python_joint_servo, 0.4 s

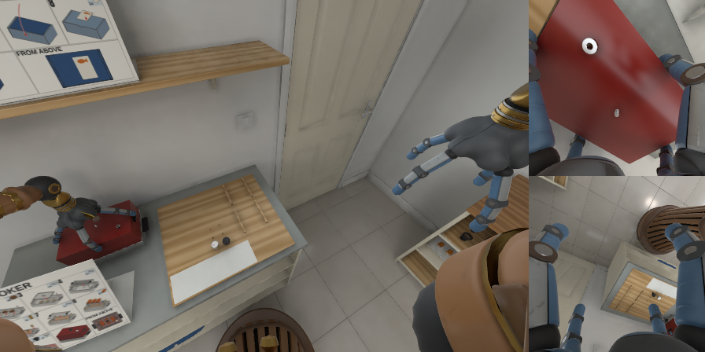R joints 104 95 -63 136 113 -104 -54, 355 -479 529, 0 0 -100, 0 100 0, 195, tips 0 -110 179, 109 0 179, 0 109 179, -109 0 179. L joints 78 87 -117 86 89 -63 28, 583 655 122, 0 0 -100, -94 -33 0, 175, tips 0 97 179, 142 -1 161, 0 -97 179, -142 0 160. Torso joints 518. Base. Camera 112 -9 901, 66 -8 -75, -12 -99 0
right.servo_j([1.820, 1.664, -1.106, 2.370, 1.974, -1.814, -0.949])
right.gripper.move(0.195)
right.move_thumb(0.000, -0.110, 0.179)
right.move_index(0.109, 0.000, 0.179)
right.move_middle(0.000, 0.109, 0.179)
right.move_ring(-0.109, 0.000, 0.179)
left.servo_j([1.359, 1.521, -2.040, 1.495, 1.552, -1.096, 0.494])
left.gripper.move(0.175)
left.move_thumb(0.000, 0.097, 0.179)
left.move_index(0.142, -0.001, 0.161)
left.move_middle(0.000, -0.097, 0.179)
left.move_ring(-0.142, 0.000, 0.160)
torso.move(0.518)
base.move(0.000, 0.000, 0.000)

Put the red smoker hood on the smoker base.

left.servo_j([1.359, 1.521, -2.041, 1.496, 1.551, -1.096, 0.493])
left.gripper.move(0.183)
left.move_thumb(0.000, 0.103, 0.179)
left.move_index(0.141, 0.000, 0.161)
left.move_middle(0.000, -0.103, 0.179)
left.move_ring(-0.141, 0.000, 0.161)
